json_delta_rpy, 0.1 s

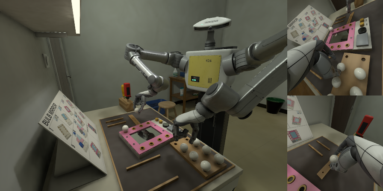R 552 -197 92, 41 -3 -91, 10 -99 8, 15, tips 15 29 134, 16 72 135, 7 49 69, -11 46 61. L 587 180 83, 0 0 -100, -52 85 0, 24, tips 14 -23 134, 16 -80 136, 7 -47 80, -11 -43 72. Base. Camera 1000 444 426, -59 -75 -29, -77 63 -5

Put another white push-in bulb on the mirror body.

{"right": {"position": {"x": 12.1, "y": 13.2, "z": -0.4}, "rotation": {"roll": -1.1, "pitch": -3.6, "yaw": 1.3}, "grip": 0.00, "thumb": {"thumb_x": 1.1, "thumb_y": 0.6, "thumb_z": -0.3}}, "left": {"position": {"x": -0.1, "y": 0.4, "z": 0.0}, "grip": 0.23}}
